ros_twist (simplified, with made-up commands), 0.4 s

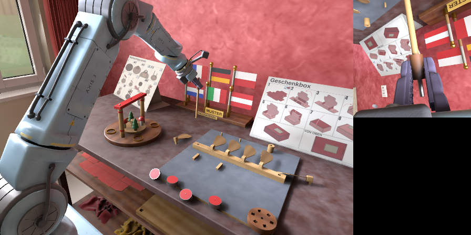R 718 36 265, 62 -33 -71, 46 89 0, 14. Base. Camera -16 -395 500, 74 54 -41, 60 -80 3

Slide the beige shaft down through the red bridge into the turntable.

twist: {linear: {x: 0.000, y: 0.000, z: 0.000}, angular: {x: 0.00, y: 0.00, z: 0.00}}
gripper: {position: 0.000}
cmd_vel: {linear: {x: 0.000, y: 0.098}, angular: {z: 0.001}}
